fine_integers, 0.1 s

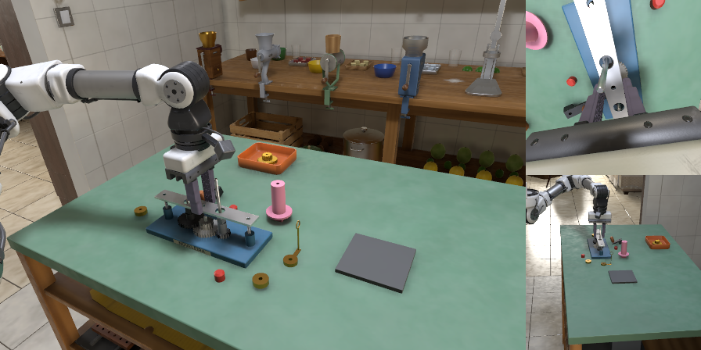R 577 -161 79, 1 0 -100, -98 18 -1, 30. Base. Camera 51 -495 458, 82 33 -47, 34 -94 -6
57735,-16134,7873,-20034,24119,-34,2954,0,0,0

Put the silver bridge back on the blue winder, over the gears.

57735,-16133,7273,-20034,24122,-36,0,-14,12,0
